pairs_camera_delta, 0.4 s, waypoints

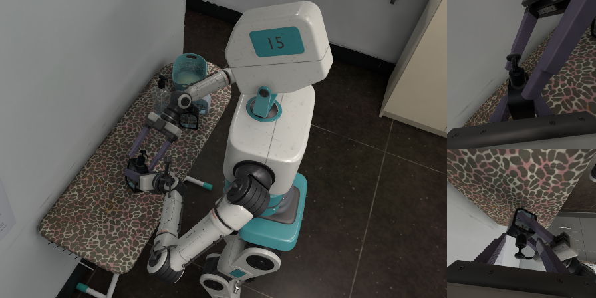R -294 39 1674, -53 84 -9, 82 49 -29, 82. L -328 83 1715, -66 -18 73, 75 -10 66, 45. Base. Camera 2207, 10 -62 -78

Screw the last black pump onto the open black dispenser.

R: position x=+0 y=+0 z=-1 rotation rx=+7.9 ry=-5.3 rz=-1.0 | L: position x=+0 y=+0 z=-1 grip=-10 | base forward=+0 left=+0 turn_left=+0.0
